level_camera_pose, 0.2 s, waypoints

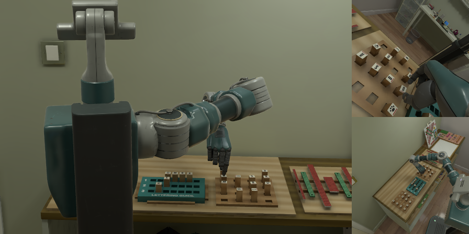R 156 748 1760, 0 100 -1, 9 -1 -100, 12, tips 15 28 124, 15 66 126, 6 43 74, -10 41 66, -21 39 60. Base. Camera 830, 0 31 95, 100 0 0
R539687690500600499509499400012t500500500i500500500m500500500r500500500l500500500 B500500500

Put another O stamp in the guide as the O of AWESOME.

R540688690500600499509499400012i499499500
